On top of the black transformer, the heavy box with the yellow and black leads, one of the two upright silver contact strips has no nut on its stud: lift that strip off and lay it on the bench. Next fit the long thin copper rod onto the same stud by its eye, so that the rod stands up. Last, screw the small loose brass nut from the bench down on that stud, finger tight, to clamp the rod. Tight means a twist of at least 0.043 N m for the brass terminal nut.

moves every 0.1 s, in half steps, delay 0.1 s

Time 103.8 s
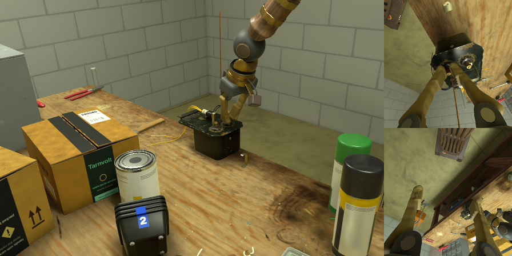C525 R594525511500600501464501407100e642465571 L521594465480594529419501442009e579489415

L501496492501524503506
L503498497499466502500
L506498500497412501500
L509498505497374501500
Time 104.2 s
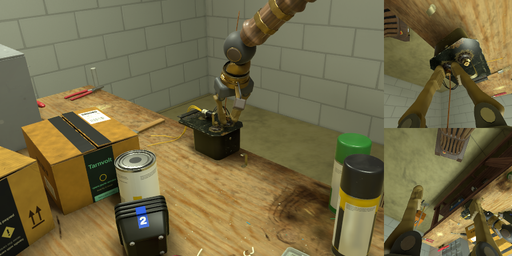C525 R594525512500600501464501407100e642465571 L521594464488593534406501465015e579494409

L506496502497364501500
L503494497499398504500
L501494496499448502493
L501496496499512502500
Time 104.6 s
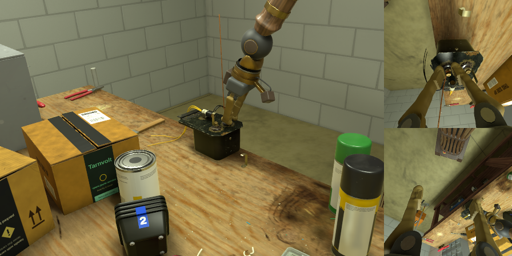C525 R594525512500600501464501407100e642465571 L521594465470594518449500414015e582480433

L503498497500560500500
L503498497500594500500
L502498494502606501500e470604370
L498496493501600503500
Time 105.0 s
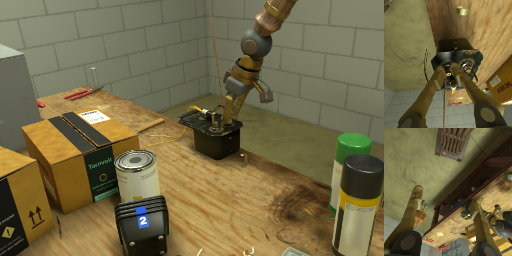C525 R594525512500600501464501407100e642465571 L521594465474594523434500425011e581482425

L499494491501586503500
L499494491501556503497
L500494494501522503505
L503496497499464502500
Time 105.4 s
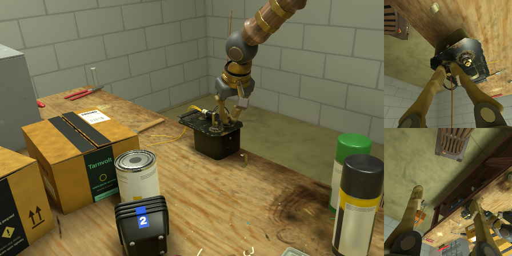C525 R594525512500600501464501407100e642465571 L521594465489594534406501467010e579494409

L508498503499412502500
L508500507497374501500
L506496502497364501500
L503494499499398502500
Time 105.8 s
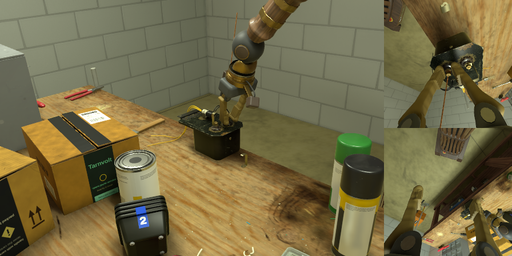C525 R594525512500600501464501407100e642465571 L521594465479594528422501437015e580486418

L501494496499448502494
L501496496499510502500
L504500495500560500500
L502498494500592500497
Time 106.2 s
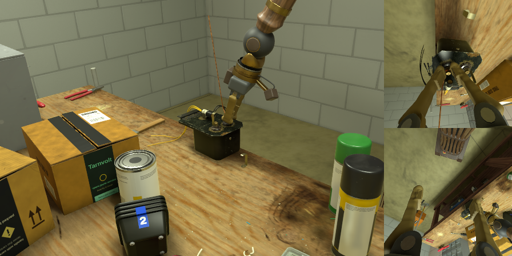C525 R594525512500600501464501407100e642465571 L521594465469594517453500412011e582479436

L500498494500608500500
L501498492499604502500
L501498490501588503500
L501496490501558503500
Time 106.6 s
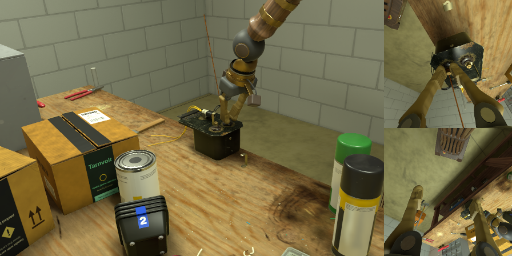C525 R594525511500600501464501407100e642465571 L521594465483594530415501448009e579489414

hold
L503496491499512504500
hold
hold
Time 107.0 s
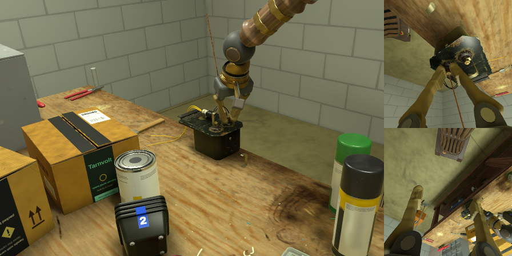C525 R594525512500600501464501407100e642465571 L521594465490593535405501470009e579496408

hold
L504498495498454499506
L506500496498408499500
L507500498498370499500
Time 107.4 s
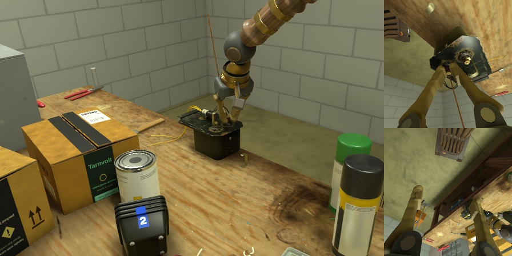C525 R594525512500600501464501407100e642465571 L521594465489593534406501467010e579495409

L506496500499364502500
L503492499499398504500
L501492498499448504493
L501496496499510502500
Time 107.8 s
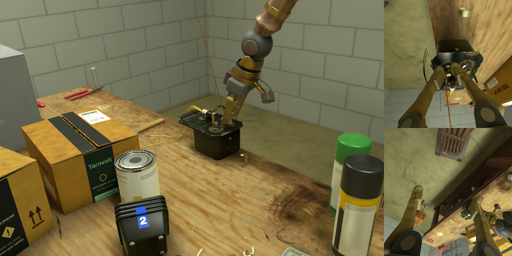C525 R594525512500600501464501407100e642465571 L521594465470594518449500414015e581480433

L503500497500560500500
L502498494500594500500
L500498494500608500500
L500498494499604502500
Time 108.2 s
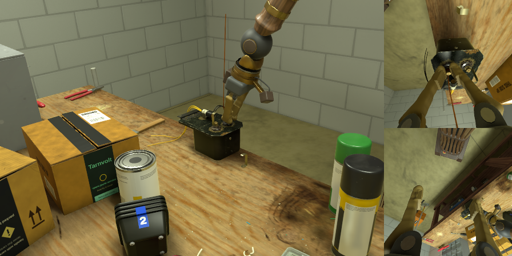C525 R594525512500600501464501407100e642465571 L521594465474594524434501424009e580482425

L501498492501588503500
L501496492501558503500
L501496492501524503506
L503498497499466502500
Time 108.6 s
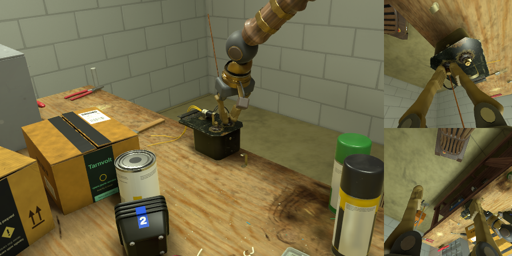C525 R594525512500600501464501407100e642465571 L521594465489593534406501466009e579495408

L506498500497412501500
L509498505497374501500
L506496502497366501500
L503494497499398504500
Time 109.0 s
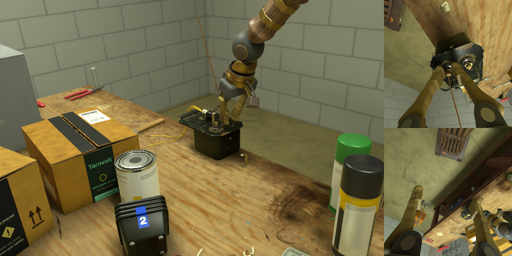C525 R594525511500600501464501407100e642465571 L521594465479594528422501437015e579487417

L501494496499448502493
L501496496499510502500
L503498497500560500500
L499498496500594500500
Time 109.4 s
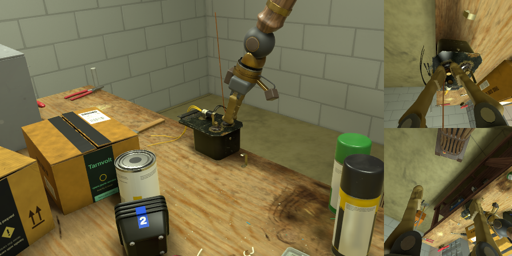C525 R594525512500600501464501407100e642465571 L521594465469594516455500411011e582479435

L500498494500608500500
L498498493501602503500
L499496491501588503500
L499496491501558503500
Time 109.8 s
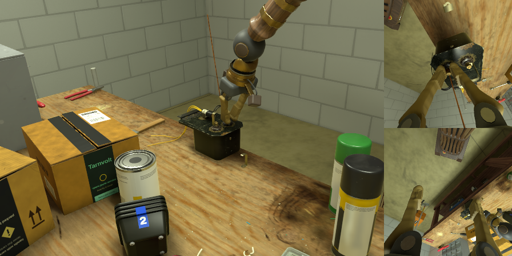C525 R594525511500600501464501407100e642465571 L521594465483594530415501448009e579490413

L500496494501524503506
L501498496499466504500
L506500500497412501500
L509498505497374501500
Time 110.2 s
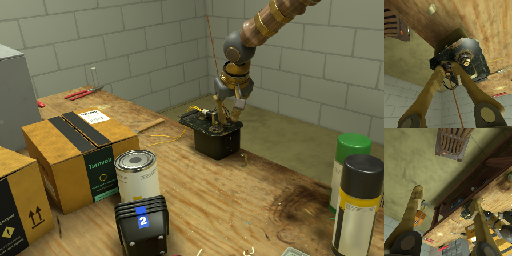C525 R594525512500600501464501407100e642465571 L521594464489593534406501465015e579496407

L508496503499366502500
L503492499499398504500
L501494496499448504493
L501496496499510502500
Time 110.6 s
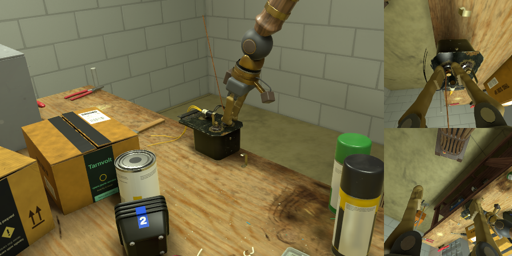C525 R594525512500600501464501407100e642465571 L521594465470594518449500414015e581480432

L504500495500560500500
L500498494500594500500
L500498494500608500500
L499498491499602502500
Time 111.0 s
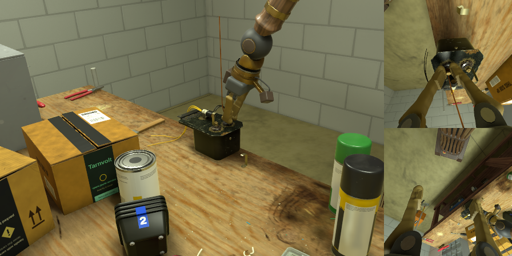C525 R594525512500600501464501407100e642465571 L521594465472594521440500420009e580483423

L499498491501588503500
L499496491501558503500
L501496492501524503506
L502498494499466502500
